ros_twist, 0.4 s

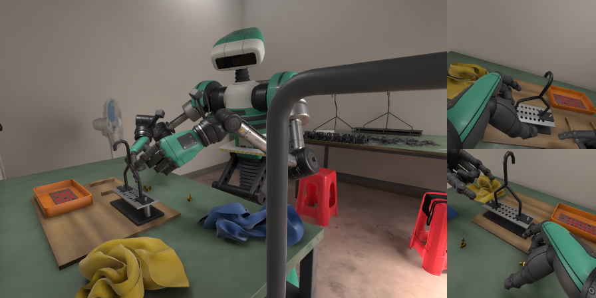R 533 -61 62, -6 52 -85, 99 10 -1, 62, tips 15 -6 125, 15 98 125, 6 44 75, -10 40 66, -21 39 60. L 620 84 141, 18 -80 -57, -98 -20 -2, 54, tips 15 1 124, 15 -93 126, 6 -44 74, -10 -40 66, -21 -39 60. Base. Camera 948 573 286, -77 -60 -21, -61 79 -4

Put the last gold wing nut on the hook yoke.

right_twist: {linear: {x: 0.000, y: 0.000, z: 0.000}, angular: {x: 0.00, y: 0.00, z: 0.00}}
right_gripper: {position: 0.035}
right_thumb: {thumb_x: 0.000, thumb_y: 0.036, thumb_z: 0.002}
right_index: {index_x: 0.000, index_y: -0.041, index_z: 0.001}
right_middle: {middle_x: 0.000, middle_y: 0.000, middle_z: 0.000}
right_ring: {ring_x: 0.000, ring_y: 0.000, ring_z: 0.000}
right_little: {little_x: 0.000, little_y: 0.000, little_z: 0.000}
left_twist: {linear: {x: -0.075, y: 0.063, z: -0.015}, angular: {x: 0.26, y: -0.06, z: -0.64}}
left_gripper: {position: 0.026}
left_thumb: {thumb_x: 0.000, thumb_y: -0.037, thumb_z: 0.000}
left_index: {index_x: 0.000, index_y: 0.035, index_z: 0.001}
left_middle: {middle_x: 0.000, middle_y: 0.000, middle_z: 0.000}
left_ring: {ring_x: 0.000, ring_y: 0.000, ring_z: 0.000}
left_little: {little_x: 0.000, little_y: 0.000, little_z: 0.000}
cmd_vel: {linear: {x: 0.000, y: 0.000}, angular: {z: 0.000}}
